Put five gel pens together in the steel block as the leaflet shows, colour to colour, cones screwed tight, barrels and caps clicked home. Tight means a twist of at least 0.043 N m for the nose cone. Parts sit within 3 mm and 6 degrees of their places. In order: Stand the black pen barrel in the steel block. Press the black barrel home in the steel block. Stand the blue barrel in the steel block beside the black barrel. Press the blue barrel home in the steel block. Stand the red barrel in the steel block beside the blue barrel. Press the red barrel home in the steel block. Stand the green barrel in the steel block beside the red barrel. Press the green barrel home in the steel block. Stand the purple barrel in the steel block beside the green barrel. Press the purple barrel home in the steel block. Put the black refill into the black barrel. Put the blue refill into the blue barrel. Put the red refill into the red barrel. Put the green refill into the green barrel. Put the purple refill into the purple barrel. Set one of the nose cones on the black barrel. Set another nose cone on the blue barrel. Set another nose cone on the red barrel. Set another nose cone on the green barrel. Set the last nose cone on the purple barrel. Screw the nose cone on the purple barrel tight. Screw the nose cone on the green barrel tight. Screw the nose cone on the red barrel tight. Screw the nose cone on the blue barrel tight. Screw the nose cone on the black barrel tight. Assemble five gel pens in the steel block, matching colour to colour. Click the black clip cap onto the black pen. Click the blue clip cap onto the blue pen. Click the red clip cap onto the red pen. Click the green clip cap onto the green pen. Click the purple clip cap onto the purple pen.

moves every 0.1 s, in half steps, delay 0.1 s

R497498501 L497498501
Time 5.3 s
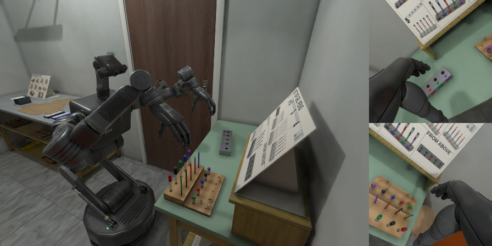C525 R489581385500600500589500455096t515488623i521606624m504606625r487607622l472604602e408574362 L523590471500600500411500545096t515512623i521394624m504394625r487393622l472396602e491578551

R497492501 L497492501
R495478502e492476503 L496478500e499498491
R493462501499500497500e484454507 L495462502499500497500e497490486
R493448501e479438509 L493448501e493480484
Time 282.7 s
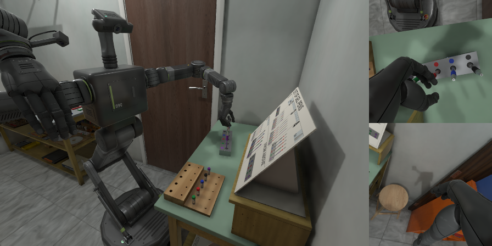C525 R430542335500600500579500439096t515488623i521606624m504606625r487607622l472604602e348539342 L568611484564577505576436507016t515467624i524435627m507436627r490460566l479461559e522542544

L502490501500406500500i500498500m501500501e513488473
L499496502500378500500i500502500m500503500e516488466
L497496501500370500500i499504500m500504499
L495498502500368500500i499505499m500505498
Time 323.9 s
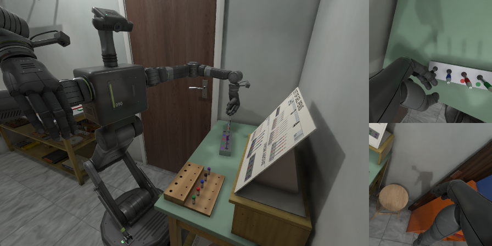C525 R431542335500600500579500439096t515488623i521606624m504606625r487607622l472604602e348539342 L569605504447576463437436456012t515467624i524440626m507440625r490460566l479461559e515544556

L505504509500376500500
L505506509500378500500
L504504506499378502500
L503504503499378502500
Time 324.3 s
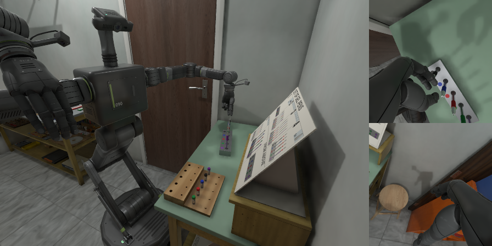C525 R431542336500600500579500439096t515488623i521606624m504606625r487607622l472604602e348539342 L572606505493576436490435424012t515467624i524440626m507440625r490460566l479461559e509546562

L504506502499384502500
L504504500500424500500
L502502501500466500500
hold
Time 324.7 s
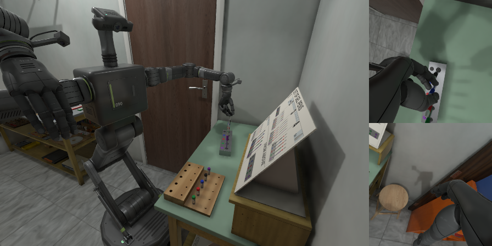C525 R431542335500600500579500439096t515488623i521606624m504606625r487607622l472604602e348539342 L574607506533576444538435434012t515467624i524440626m507440625r490460566l479461559e508546563

L500498500
hold
hold
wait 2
L501512498
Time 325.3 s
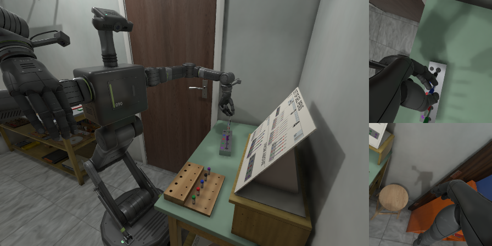C525 R431542335500600500579500439096t515488623i521606624m504606625r487607622l472604602e348539342 L574607506533576444539435435012t515467624i524440626m507440625r490460566l479461559e508546563

L502526496
L501536498
L501536498502508501500
L500524500502550501500m500499501
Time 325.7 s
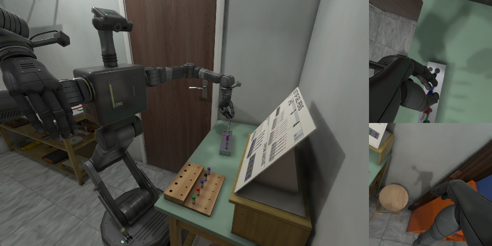C525 R431542335500600500579500439096t515488623i521606624m504606625r487607622l472604602e348539342 L574612505533576444539435434010t515467624i524441626m506442624r490460566l479461559e508547563

L498514499502596501500m500497502
L497510501500624500500i500495501m500494503
L497510501499632502500i500494501m501493503
L499510502501632503500i500493501m501492503
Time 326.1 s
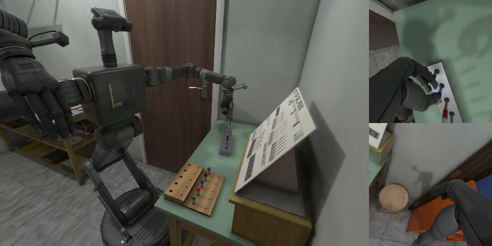C525 R430542335500600500579500439096t515488623i521606624m504606625r487607622l472604602e348539342 L572613505486576437483435426007t515467624i524444624m506445623r490460566l479461559e510547561

L497508501502632501500i500492502m501491504
L497508503500630500500i500492502m501490504e524496473
L497510503500632500500i500491503m502490504e526496468
L498510504500632500500m502489503e527496466
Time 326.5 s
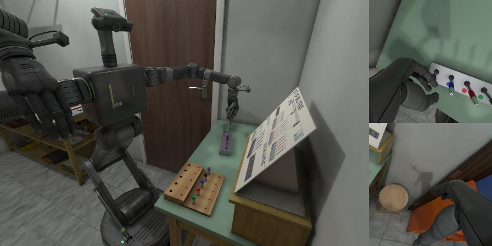C525 R430542335500600500579500439096t515488623i521606624m504606625r487607622l472604602e348539342 L570613506446577465435436459008t515467624i523443624m506443624r490460566l479461559e514547557

L498510504502630501500i500491502m502489503
L500512506502630501500
L500512506501632503500i500491502m502489504
L500512504501632503500
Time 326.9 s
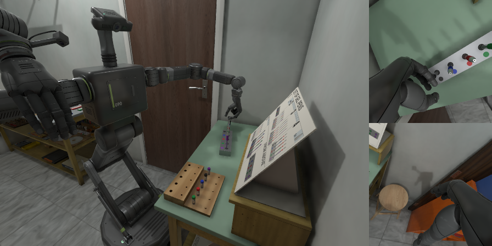C525 R430542335500600500579500439096t515488623i521606624m504606625r487607622l472604602e348539342 L570613509442577527430436532010t515467624i524442625m506441624r490460566l479461559e519547549

L500512504501632503500i500490503e507498488
L500512504502632501500e505496493
L501512507502630501500e498498504
L502514505501632503500m503490504e494502509
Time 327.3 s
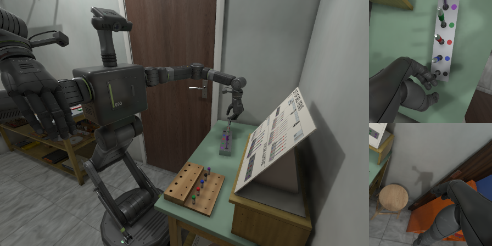C525 R430542335500600500579500439096t515488623i521606624m504606625r487607622l472604602e348539342 L572613511486577562481436575011t515467624i524441625m506440625r490460566l479461559e520546548

L502514505503632503500i499490502e489502515
L502514505504632502500
L502514505502630501500
L502514505502630501500m503490503
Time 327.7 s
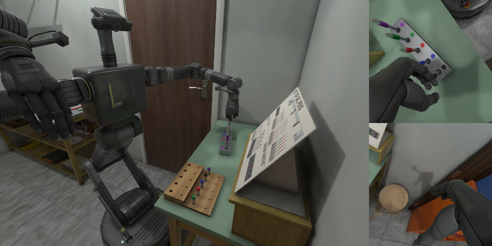C525 R430542335500600500579500439096t515488623i521606624m504606625r487607622l472604602e347538342 L574612510534577554539436566011t515467624i524440626m506440626r490460566l479461559e518546551

L503512503504622502500
L503498503504584502500
L503482503504528502500i499491501
L501484503501458503500m503493502
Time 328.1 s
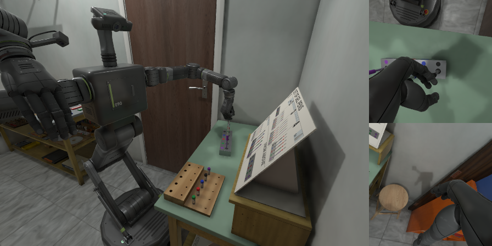C525 R430542335500600500579500439096t515488623i521606624m504606625r487607622l472604602e347539342 L575611509561576521572435526016t515467624i524436627m507435627r490460566l479461559e514547556

L499490502502406501500i499499500m502498500e517492479
L497496501500378500500i499502500m501502499e524494469
L496496500500372500500i499504499m500503498
L496498500500368500500i499505499m500505498
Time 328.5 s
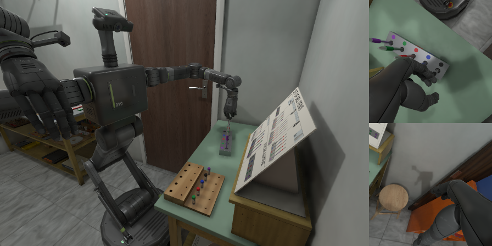C525 R431542335500600500579500439096t515488623i521606624m504606625r487607622l472604602e348539342 L574610511530577557536436568019t515467624i524434627m508432628r490460566l479461559e518546551

L496498498500370500500i499504499m500506498
L498498499500372500500i499503500m499506499e511496485
L498498499500370500500i500502500m499505499
L496498498500370500500
